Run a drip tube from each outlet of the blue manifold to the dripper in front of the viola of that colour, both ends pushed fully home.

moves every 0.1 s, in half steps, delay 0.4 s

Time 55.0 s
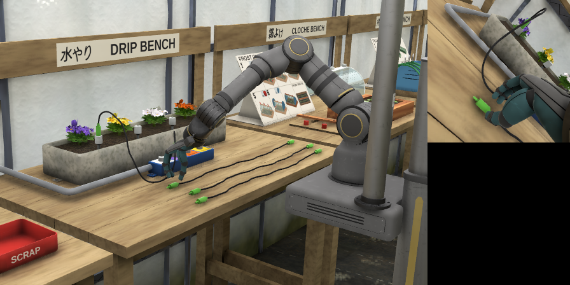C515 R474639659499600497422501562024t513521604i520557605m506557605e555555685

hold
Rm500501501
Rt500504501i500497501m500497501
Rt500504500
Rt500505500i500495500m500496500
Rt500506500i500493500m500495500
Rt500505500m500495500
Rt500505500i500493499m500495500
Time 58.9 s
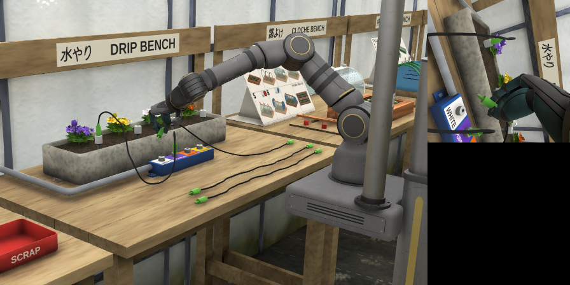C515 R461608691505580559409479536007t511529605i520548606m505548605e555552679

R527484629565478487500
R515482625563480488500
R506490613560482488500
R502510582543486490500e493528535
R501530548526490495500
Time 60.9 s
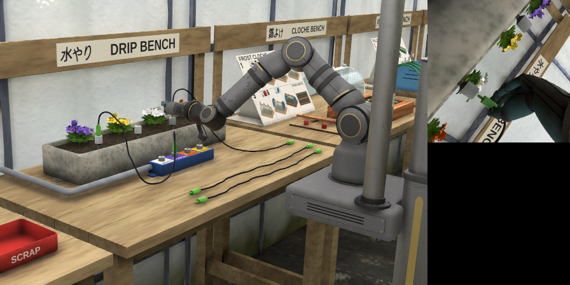C515 R467605740488504599402485488007t511529605i520548606m505548605e559555691

R502514501
hold
hold
hold
R502508504496500499500t506530486i497484493m499487493
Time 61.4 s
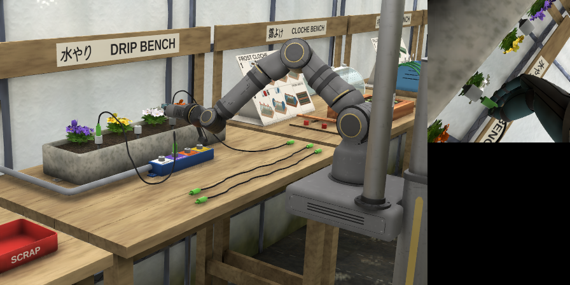C515 R467607740488503599402484488007t510529605i520548606m505548605e558556691

R502510504t506534483i496482492m499485492
R502516504496500499500
R503520502
R506526502t507534482i491484493m499484491
R508530503
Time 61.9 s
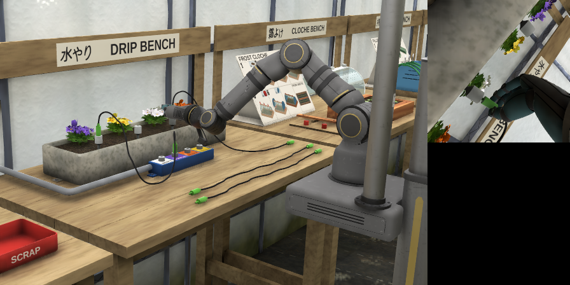C515 R467608740488504599402484488006t510529605i522548606m504548605e558556691

R506534505
R506538505
hold
hold
hold
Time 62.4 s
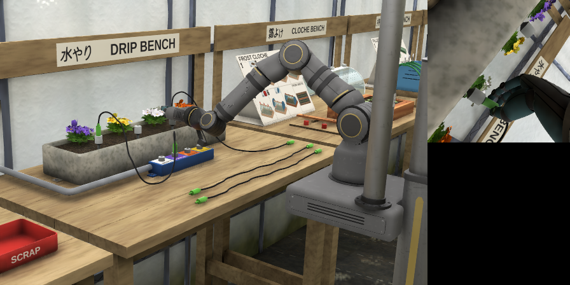C515 R467609740487504599402483488005t509531604i525548606m505549606e558557691

R505518504t508531484
R502504504t508529486i492483493m499482492
R502494504
R502486504t507528487i492484493m499484492
Rt507528487
R503486502
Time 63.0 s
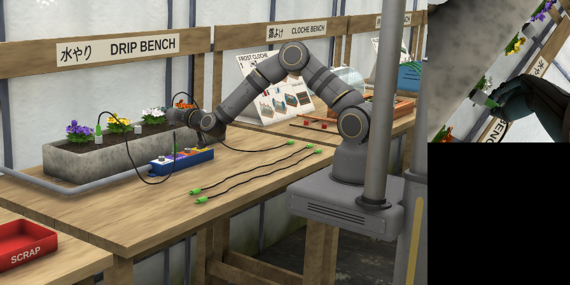C515 R467610740487503599402482488005t508531604i525548606m505550606e557558692

Rt506528487
hold
hold
R500496500t504528487m501487493
R500500500t503520492i500488495m501492495
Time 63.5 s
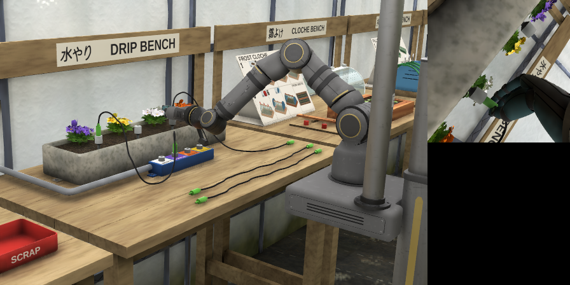C515 R468609741488506599402485489006t511530605i518549606m503548606e559555691

R502502501t502504497i502500498m501502498
Rt501494499i501508499m501510499
Rt501492499i500509499m501510500
Rt500491500i500509500m500508501
Rt500495500i500504500
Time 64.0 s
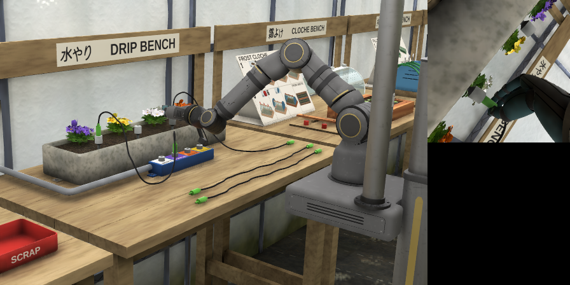C515 R467608741488505599402485489007t512529605i519549606m505547605e558556691

Rt500499500i500501500m500501500
Ri500499500
R502502501
R503502500
hold
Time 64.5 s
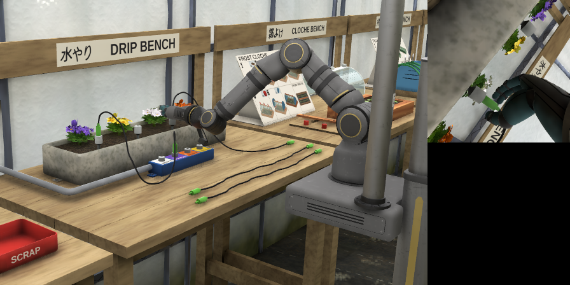C515 R468609741488505599402484489025t513520604i520558605m505558605e558556691

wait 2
R508490473497502500500
R521482453493502502500e517472485
R551480479478508506500e540456491
R584486535463516509500e564448499
R606494582451520511500e577446501
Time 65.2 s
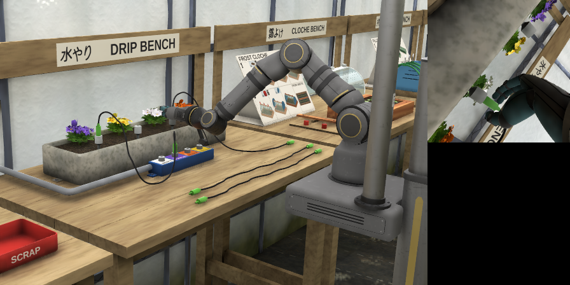C515 R468609740488505599402485489025t513521604i520558605m505558605e558556691

R612500597447522513500e580452498
R616506595445522513500e579458493
R621514588440524512500e574462486
R625518581437526512500e568468484
R626522579436526514500
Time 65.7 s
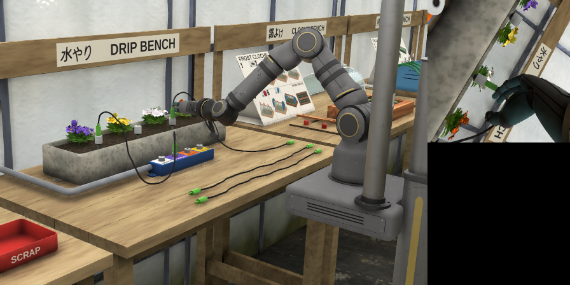C515 R481607742495525597402479500025t513521604i520558605m505558605e568546689

R627524578436526514500
R627524578436526514500
R621522563443522512500
R612518548453518512500
R613514534459516511500
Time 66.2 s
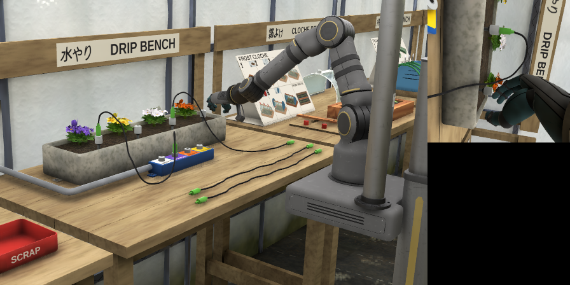C515 R509611761507566575407476529025t513521604i520558605m505558605e585538687

R626516526456518511500
R640518522454518510500
R645522521453518509500
R629526519460516507500
R597534512469512504500
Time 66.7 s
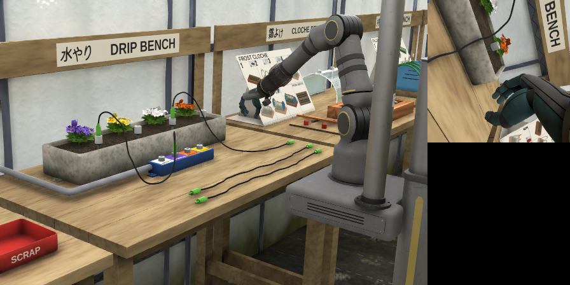C515 R539617774508593537417486554025t513521604i520558605m505558605e588536685

R561534506482508504500
R528524504490504503500
hold
hold
hold
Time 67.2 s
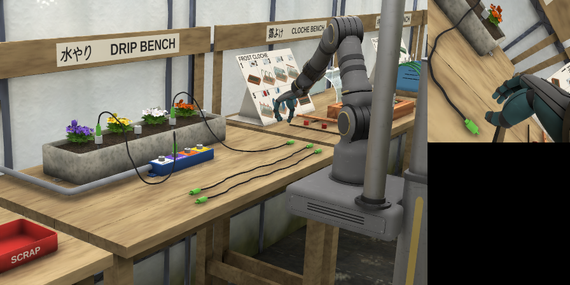C515 R565622777505600507425499566025t513521604i520558605m505558605e591539690

hold
hold
hold
R497498500
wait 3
R500526500
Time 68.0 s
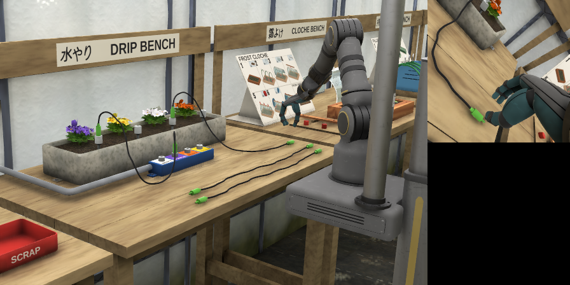C515 R569625778504600503426501567025t513521604i520558605m505558605e592540693

R500554500
R500576500
R499576502
R498562499
R498546499
R500524500
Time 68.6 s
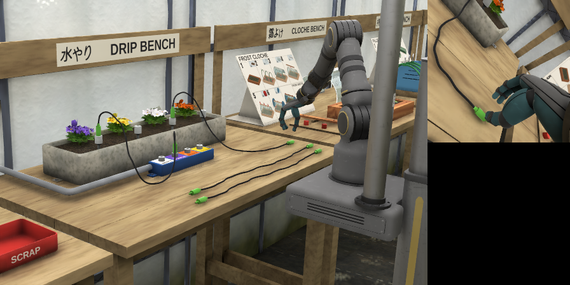C515 R569631777504600503426501567025t513521604i520558605m505558605e592541694

R500510500
R500502500
hold
hold
Rt500503500i500496500m500495500
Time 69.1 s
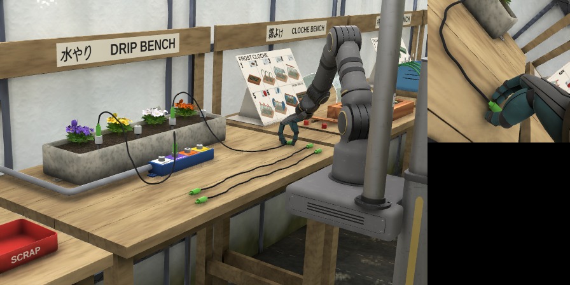C515 R568642778504600503426501567025t513521604i520558605m505558605e593545700

hold
Rt500503500i500496500m500495500
Rt500503500i500495500m500495500
Ri500495500m500495500
Rt500503500i500495500m500495500
Rt500503501i500494500m500495500
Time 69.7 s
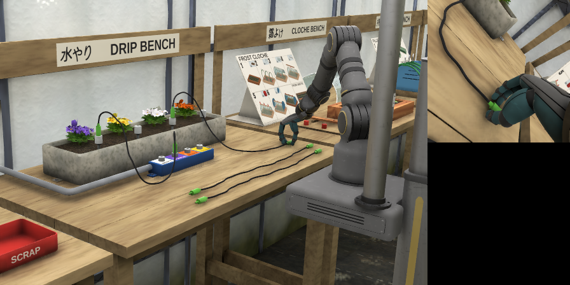C515 R568642778504600503426500567019t513523604i520556605m505554605e593545701

Rt500498501i500494500m500500499
Rt500498500i500493500m500501500
Ri500493499
Rt500507498i499497498m500498499
Rt501514496i498495497m499494497
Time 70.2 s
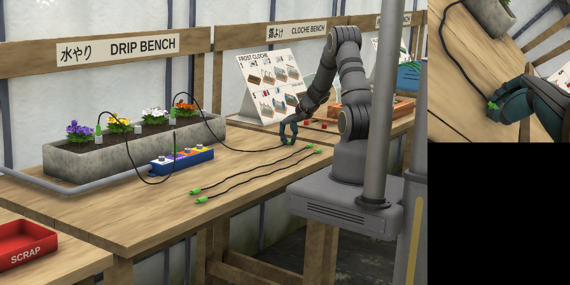C515 R568642778503600503426500567012t513525605i520549606m506548606e593545700

Rt502520494i498493497m499491496
Rt502520493i498492497m499491496
R500498500
R500492500
R500478500
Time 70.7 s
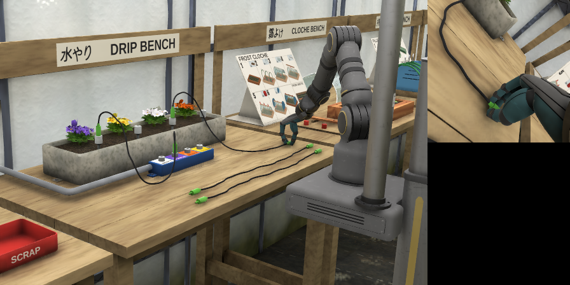C515 R568642777504600503426500567008t513527604i520546605m505548605e593545701

R500460500t502519493
R499448502
R499448502
R500460500
R500478500
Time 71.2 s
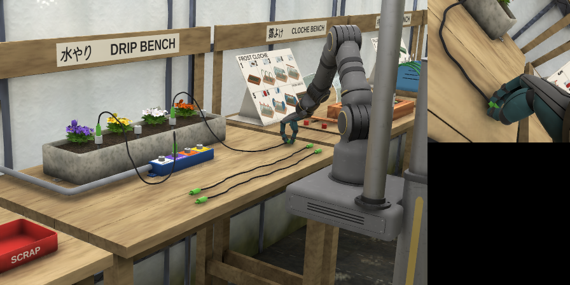C515 R569640777504600503426501567007t513527604i520546605m505548605e593545700

hold
hold
hold
hold
Re513500503
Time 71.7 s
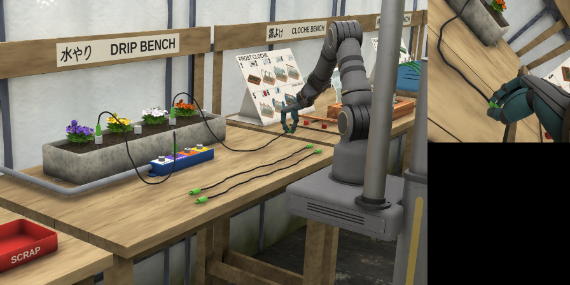C515 R569631777504600503426501567007t513527604i520546605m505548605e592542695

Re530500503
Re545500504
Re549502505
Re549504505
Re548506507
Re548508507
Re546510505
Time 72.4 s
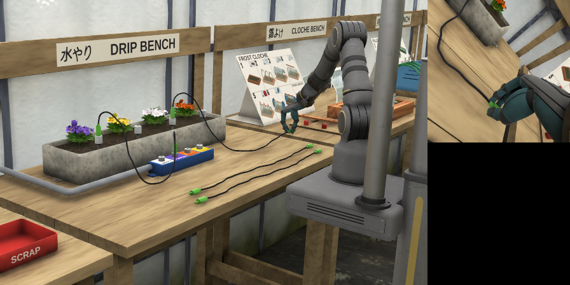C515 R569631777504600503426501567007t513527604i520546605m505548605e599542696

Re545512507
Re544514506
Re544516506
Re544520506
Re545520507
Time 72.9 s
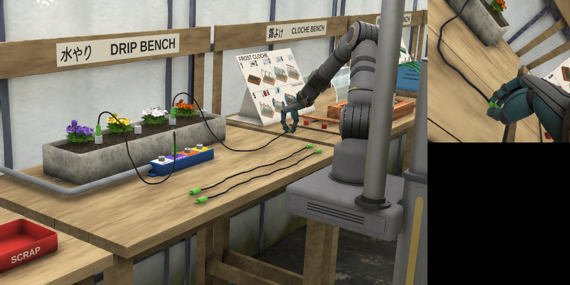C515 R569631777504600503426501567007t513528604i520546605m505548605e609543697

Re544522509
Re544526509
Re547532508
Re547536508
R497498500e548538509
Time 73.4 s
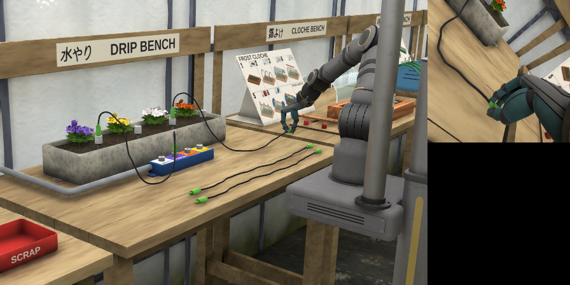C515 R569631777504600503426501567007t513528604i520546605m505548605e619548699

R490478500500502503500e534526501
R480452497498504509500
R446444488496514525500
R409456480491524544500
R378472474489532557500
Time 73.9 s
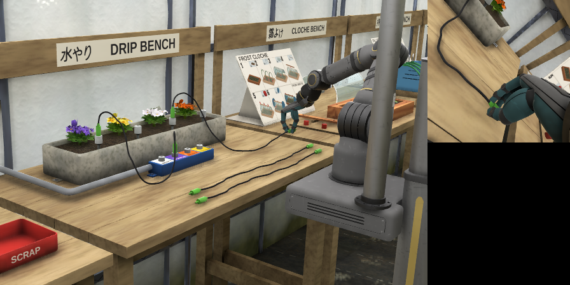C515 R569631777504600503426501567007t513528604i520546605m505548605e628554700

R370480473488536564500
R368482471488536564500
R372486470488536564500
R373486458487536563500
R381488441488536561500
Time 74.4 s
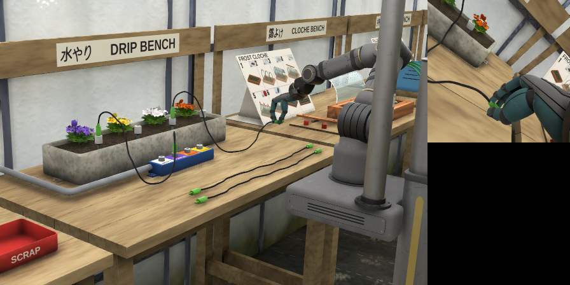C515 R550621774476597499440486578007t513528604i520546605m505548605e626552700

R402488414490534558500e415462480
R427492388493530552500e432468473
R443492370493528548500e446476478
R448494364493526545500e451494495
R448496361493526545500e447510517
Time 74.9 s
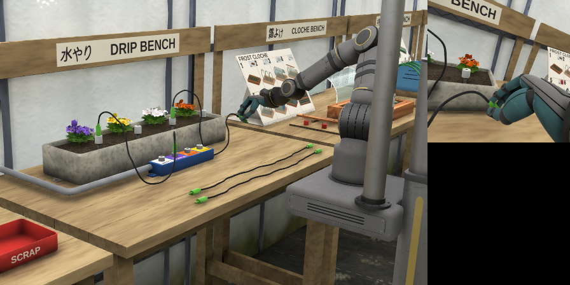C515 R520618764433574504475473593007t513528604i520546605m505548605e608545699

R447498363491526544500e435532536
R445496364491526544500e415552548
R440496368493524542500e391570550
R426498377494522538500
R410502388494520534500
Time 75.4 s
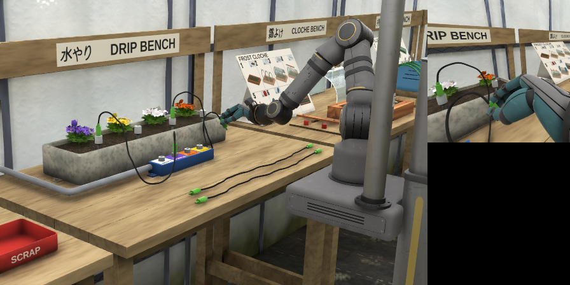C515 R506615734412545517506475597007t513528604i520546605m505548605e595544699

R398506393495518529500
R395508397496514528500
R393514413496512525500
R393524435497510520500
R409532468497506513500e434570454
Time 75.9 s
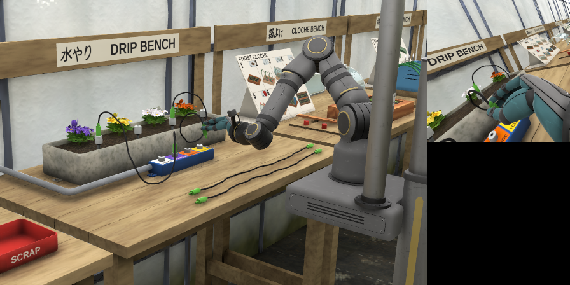C515 R492614708407521530528486595007t513528604i520546605m505548605e573557705

R432534496
R461522511
hold
R496500505
hold
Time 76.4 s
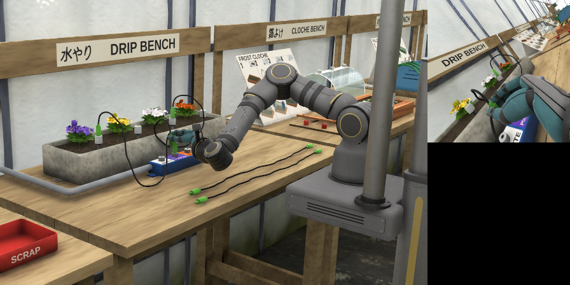C515 R467619690409505540540495592007t513528604i520546605m505548605e546579692

hold
hold
hold
hold
hold
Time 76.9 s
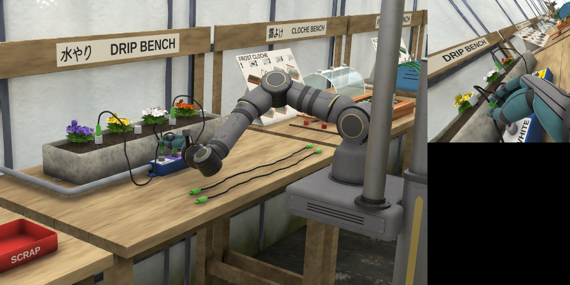C515 R463621692408505540539495592007t513528604i520546605m505548605e545580692

hold
R502504504
R502508504
R502512504
R500510503
R502510501
R502510501
R502512501
R499512502
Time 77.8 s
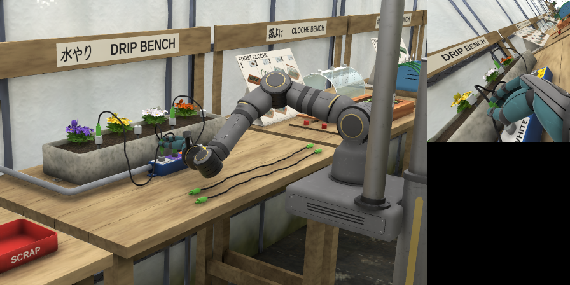C515 R463623692408505539539495592007t513528604i520546605m505548605e545581692

R500512500
R500512500
hold
hold
R500508500
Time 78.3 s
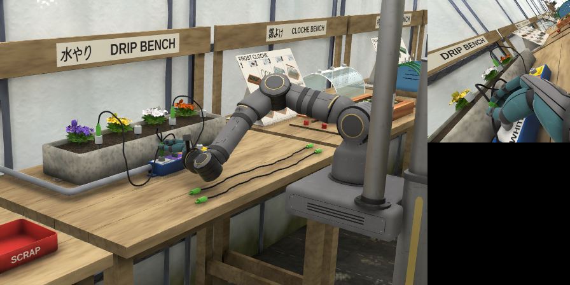C515 R463625692408504539539495592007t514528604i520546605m505548605e544582691

hold
hold
R500508497500500493500t501526488i496485493m499487493
R498510496503500490500t502529486i496484493m499485492
R498514493t502530485i496483492
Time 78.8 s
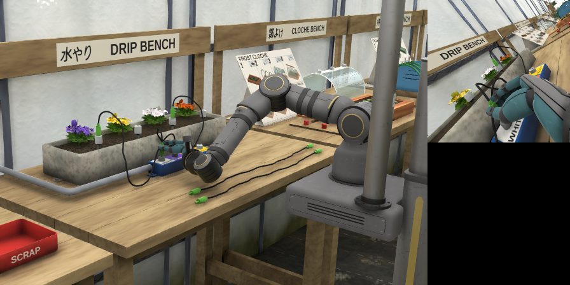C515 R463626692408504539539495592007t515528604i521547606m505549605e544583691

R496520492
R498524493m496484492
R496528495
R495532494
R495532494
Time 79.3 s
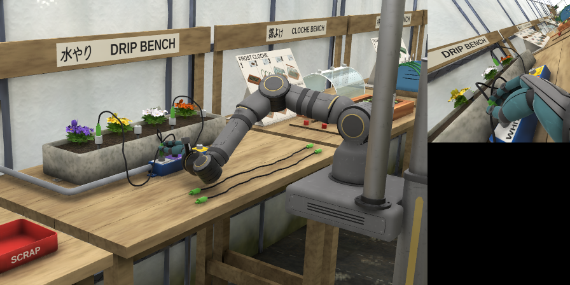C515 R463627691409507540539492592006t516529604i522547606m509549605e544583691

R496530492
hold
Ri494478491m497480489
R496526495495498494500
hold
